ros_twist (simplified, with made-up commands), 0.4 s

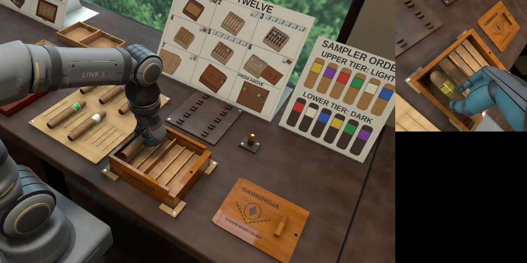R 337 -62 71, 1 56 -83, 0 -83 -56, 7, tips 12 27 104, 13 55 105, 5 38 53. Base. Camera -89 -425 656, 63 33 -71, 53 -85 8

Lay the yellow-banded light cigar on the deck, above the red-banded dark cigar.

twist: {linear: {x: 0.001, y: 0.008, z: -0.037}, angular: {x: 0.05, y: 0.01, z: 0.00}}
gripper: {position: 0.000}
thumb: {thumb_x: -0.004, thumb_y: -0.024, thumb_z: 0.005}
index: {index_x: -0.003, index_y: 0.023, index_z: 0.006}
middle: {middle_x: 0.000, middle_y: 0.000, middle_z: 0.000}
cmd_vel: {linear: {x: 0.000, y: 0.000}, angular: {z: 0.000}}
